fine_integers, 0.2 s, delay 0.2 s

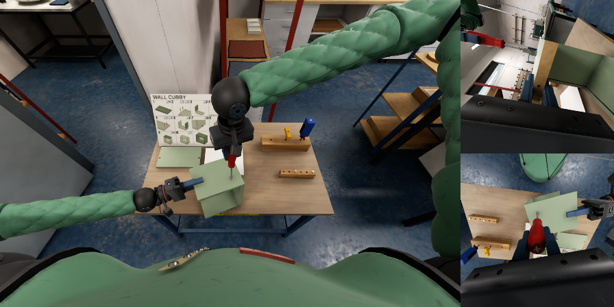R 450 -1 404, 0 -1 -100, -34 94 -1, 27. L 439 117 232, 34 -94 0, 0 0 -100, 16. Base. Head 0 54. Camera 134 4 857, 58 0 -82, 0 -100 0
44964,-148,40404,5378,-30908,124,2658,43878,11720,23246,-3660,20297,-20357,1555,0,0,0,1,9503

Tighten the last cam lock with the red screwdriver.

45109,-55,39476,4979,-31054,155,4,43869,11707,23203,-3640,20419,-20267,0,0,-9,-6,-1,9501
